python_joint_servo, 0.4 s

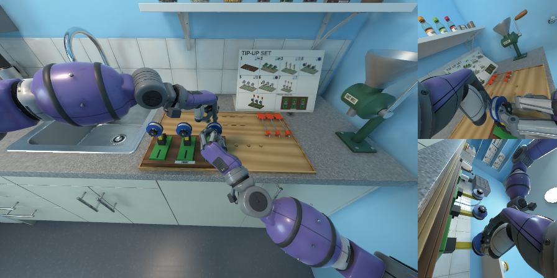R joints 43 35 -56 122 -73 -30 33, 498 -2 121, 100 0 3, -1 88 48, 18, tips 16 30 124, 24 62 125, 7 64 125, -10 41 58. L joints 117 44 -96 107 77 -29 22, 542 0 145, 15 -33 -93, -61 71 -35, 0, tips 21 -44 80, 17 -49 125, 6 -44 74, -10 -40 66. Torso joints 446. Base. Head 2 44. Camera 162 3 425, 72 3 -69, 4 -100 0
right.servo_j([0.746, 0.607, -0.977, 2.129, -1.272, -0.519, 0.579])
right.gripper.move(0.018)
right.move_thumb(0.016, 0.030, 0.124)
right.move_index(0.024, 0.062, 0.125)
right.move_middle(0.007, 0.064, 0.125)
right.move_ring(-0.010, 0.041, 0.058)
left.servo_j([2.043, 0.772, -1.671, 1.869, 1.344, -0.508, 0.393])
left.gripper.move(0.000)
left.move_thumb(0.021, -0.044, 0.080)
left.move_index(0.017, -0.049, 0.125)
left.move_middle(0.006, -0.044, 0.074)
left.move_ring(-0.010, -0.040, 0.066)
torso.move(0.446)
base.move(0.000, 0.000, 0.000)
head.move(0.036, 0.766)

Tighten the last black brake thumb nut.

right.servo_j([0.682, 0.470, -0.985, 1.964, -1.801, -0.767, 1.376])
right.gripper.move(0.003)
right.move_thumb(0.016, 0.045, 0.119)
right.move_index(0.022, 0.055, 0.123)
right.move_middle(0.006, 0.056, 0.122)
right.move_ring(-0.010, 0.042, 0.057)
left.servo_j([2.035, 0.768, -1.680, 1.865, 1.339, -0.512, 0.392])
left.move_thumb(0.022, -0.044, 0.081)
left.move_index(0.018, -0.043, 0.123)
left.move_middle(0.006, -0.044, 0.075)
left.move_ring(-0.010, -0.041, 0.066)
